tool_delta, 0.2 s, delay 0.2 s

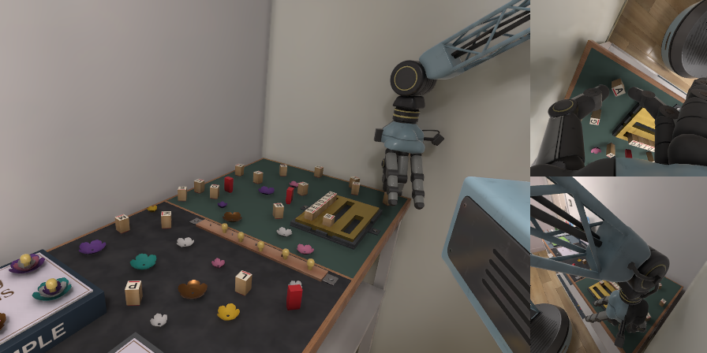R 353 347 835, -1 100 -5, -8 -5 -100, 32, tips 0 -29 176, 30 122 160, 0 27 178, -30 125 157. Base. Camera 394, 2 37 93, 100 -6 0

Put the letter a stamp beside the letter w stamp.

R500500507500500500501t500500500i500503497m500500500r500501500 B500500500
